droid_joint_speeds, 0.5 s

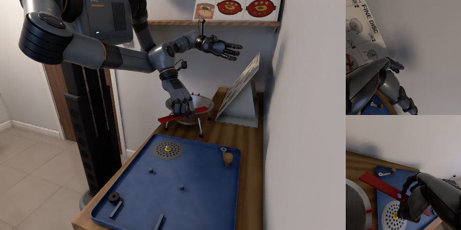R joints 58 46 -88 118 28 -91 122, 501 -76 136, -2 2 -100, 87 -48 -3, 10, tips 17 28 108, 25 63 109, 6 45 64, -14 43 57. L joints -13 32 -14 131 9 -25 134, 552 179 354, 58 -79 17, -77 -48 42, 96, tips 17 13 122, 29 -106 123, 6 -107 125, -18 -107 121. Torso joints 822. Base. Camera 810 -637 467, -47 76 -45, 85 52 -1

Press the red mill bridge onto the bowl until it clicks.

[0.20, -0.31, -0.06, 0.05, -0.01, 0.08, -0.31, 1.00, 0.000, 0.000, 0.000, 0.000, 0.000, 0.000, 0.000, 0.000, 0.000, 0.000, 0.000, 0.000, 0.00, 0.00, 0.00, 0.00, 0.00, -0.01, 0.00, 0.00, 0.000, 0.000, 0.000, 0.000, 0.000, 0.000, 0.000, 0.000, 0.000, 0.000, 0.000, 0.000, -0.002, 0.000, 0.000, 0.000]
